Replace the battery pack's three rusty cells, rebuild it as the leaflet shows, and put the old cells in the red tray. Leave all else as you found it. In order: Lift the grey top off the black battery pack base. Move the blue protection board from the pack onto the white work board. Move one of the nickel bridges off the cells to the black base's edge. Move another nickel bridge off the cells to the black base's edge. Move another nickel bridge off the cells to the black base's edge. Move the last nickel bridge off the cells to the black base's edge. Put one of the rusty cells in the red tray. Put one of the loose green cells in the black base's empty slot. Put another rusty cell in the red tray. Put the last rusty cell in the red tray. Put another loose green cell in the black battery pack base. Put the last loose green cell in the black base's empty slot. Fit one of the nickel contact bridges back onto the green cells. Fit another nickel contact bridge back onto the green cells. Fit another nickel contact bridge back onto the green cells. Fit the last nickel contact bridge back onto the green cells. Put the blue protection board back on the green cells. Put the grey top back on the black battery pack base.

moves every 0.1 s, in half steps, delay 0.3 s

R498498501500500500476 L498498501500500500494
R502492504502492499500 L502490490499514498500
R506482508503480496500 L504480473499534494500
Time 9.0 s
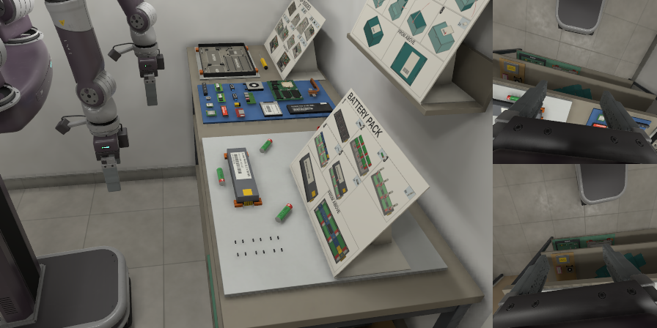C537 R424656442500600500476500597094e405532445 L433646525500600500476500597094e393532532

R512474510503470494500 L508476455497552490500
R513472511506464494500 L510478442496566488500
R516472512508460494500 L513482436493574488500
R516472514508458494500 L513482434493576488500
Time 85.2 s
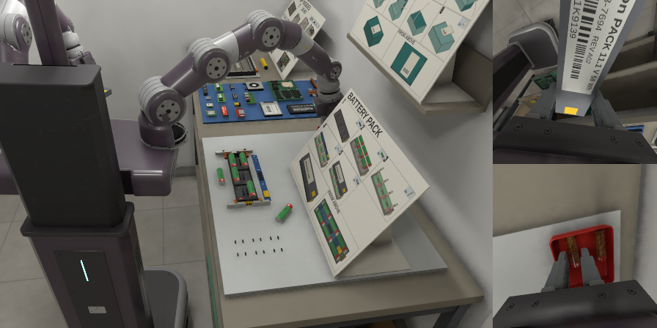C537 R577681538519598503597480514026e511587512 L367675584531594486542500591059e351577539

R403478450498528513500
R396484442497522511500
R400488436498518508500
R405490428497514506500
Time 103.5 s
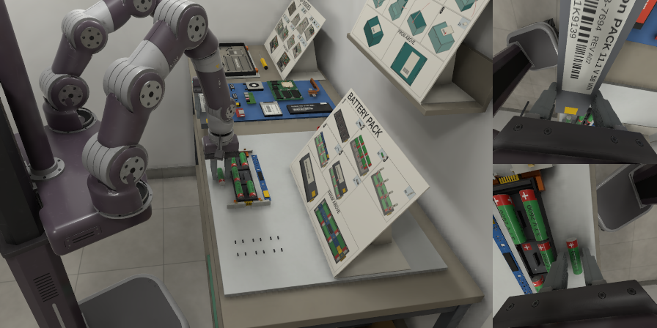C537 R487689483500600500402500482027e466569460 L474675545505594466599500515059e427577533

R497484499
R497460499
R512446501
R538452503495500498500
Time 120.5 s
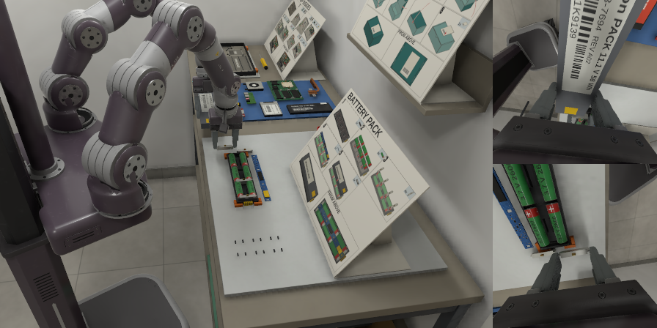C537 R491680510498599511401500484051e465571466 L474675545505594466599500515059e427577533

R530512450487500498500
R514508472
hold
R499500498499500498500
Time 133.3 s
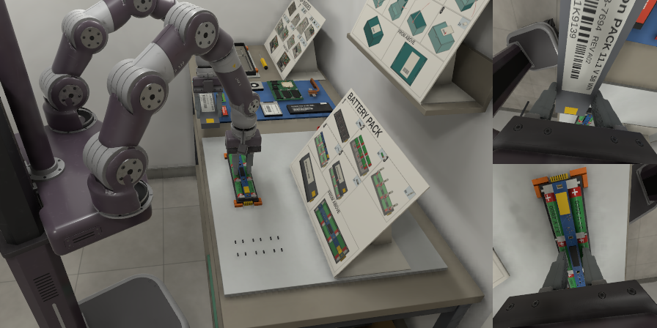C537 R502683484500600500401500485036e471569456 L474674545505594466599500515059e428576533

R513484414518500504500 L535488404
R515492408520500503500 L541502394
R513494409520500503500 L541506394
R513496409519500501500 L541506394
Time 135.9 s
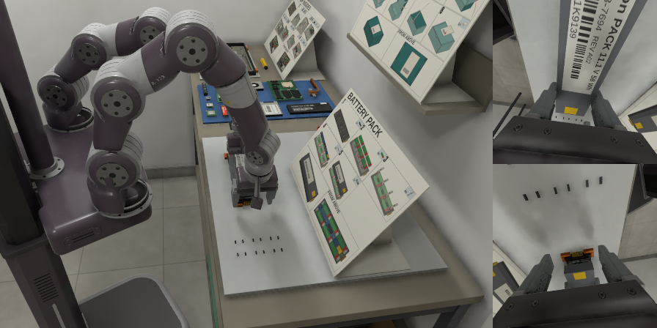C537 R508679447495596529401500485080e475565426 L504681471505594466599500515059e446585494

L496512500
L496520502
L496518502
L498512501
hold
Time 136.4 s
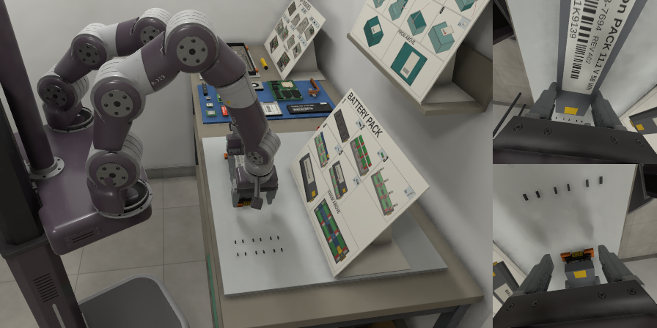C537 R508679447495596529401500485080e475565426 L504683471505594466599500515059e447586494

hold
hold
L498504501
L498510501
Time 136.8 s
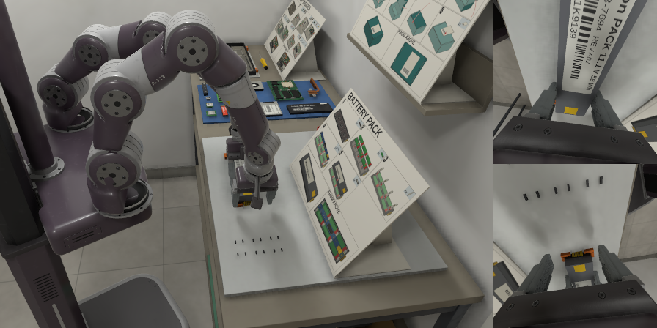C537 R508679447495596529401500485080e475565426 L504685471505594466599500515059e447587494

L498516501
L498520501
L498520501
hold
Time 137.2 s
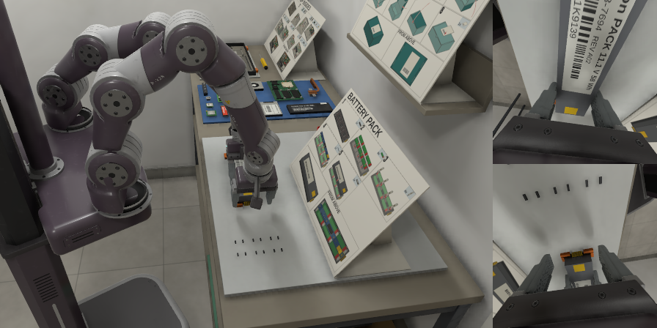C537 R508679447495596529401500485080e475565426 L504686471506594466599500515059e448588494

L498512501
L498504501
L498496501
L498488501
hold
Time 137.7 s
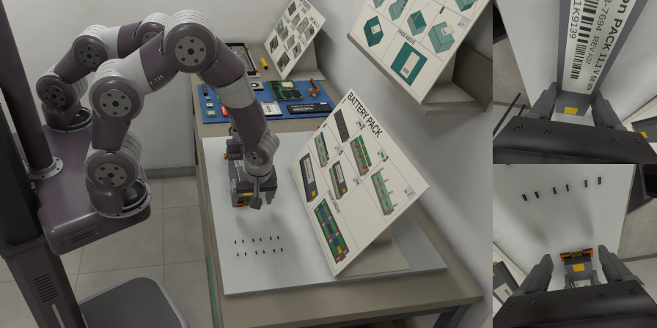C537 R508679447495595529401500485080e475565426 L504686471506594465599500515059e448588495

L496490502502500499500
hold
hold
L498500501
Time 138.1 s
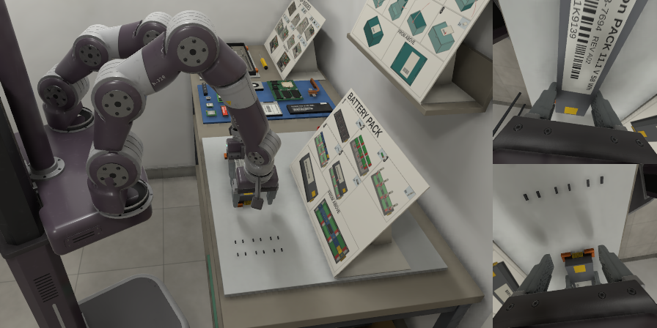C537 R508679447495596529401500485080e475565426 L504685471505594465599500515059e447587495

L498506501
hold
R495496498 L496500502502500499529
R484486488
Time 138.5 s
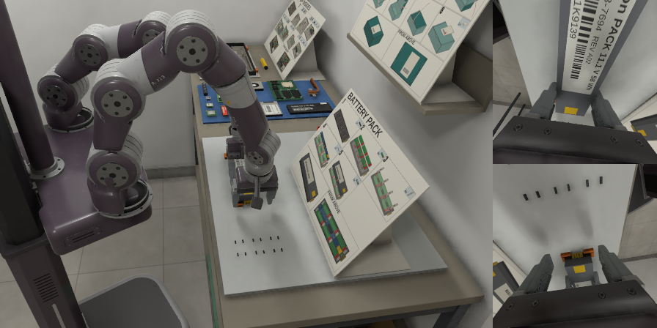C537 R508679447495596529401500485080e475565426 L504685471505594466599500515059e447588494

R471474475 L496496502
R457460462 L496480500500500500500
R448454453 L494462501
R452458457500500500500 L481450510
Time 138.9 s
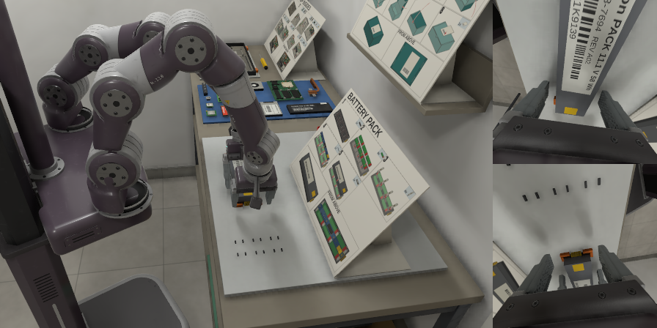C537 R506678445495596529401500485080e471563424 L504686471506594466599500515088e447588494

R462468468 L464444522
R480482484 L449444532
L437448536
L443458533
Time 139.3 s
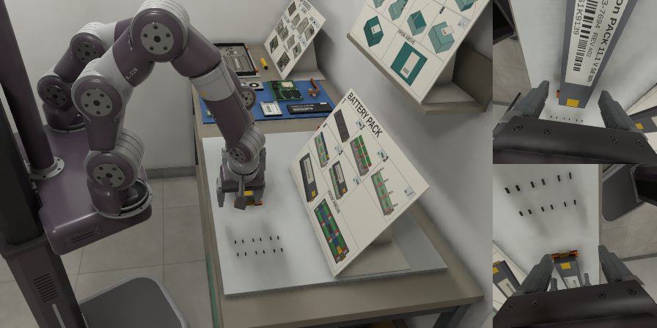C537 R497669436496595530401501485080e459556420 L502678473506594466599499516088e442580496

L454468525
L474482514
L488494507
hold
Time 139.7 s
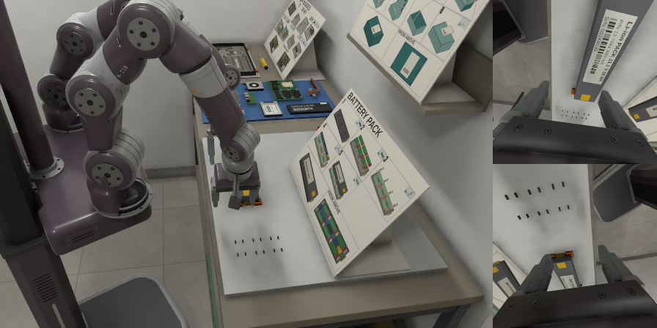C537 R496668435495595530401500485080e459556420 L491669479506594466599499516088e433570499

hold
L497498499
hold
hold
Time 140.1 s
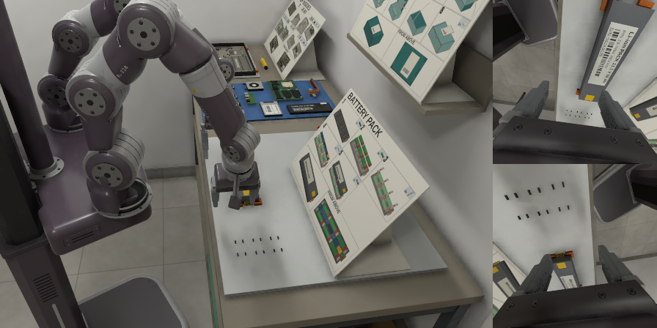C537 R496668435495595529401500485080e459556420 L489667480506594466599500515088e432569499

hold
hold
hold
hold
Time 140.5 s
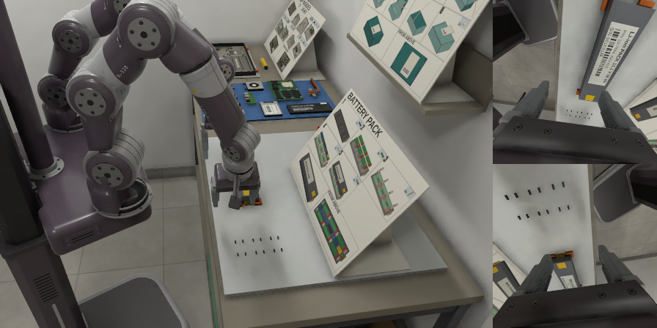C537 R496668435495595529401500485080e459556420 L489667480506594466599500515088e432569499

hold
hold
hold
hold
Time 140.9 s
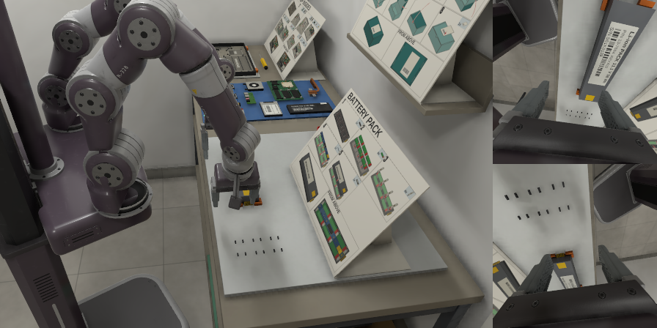C537 R496668435495595529401500485080e459556420 L489667480506594466599500515088e432569499

done
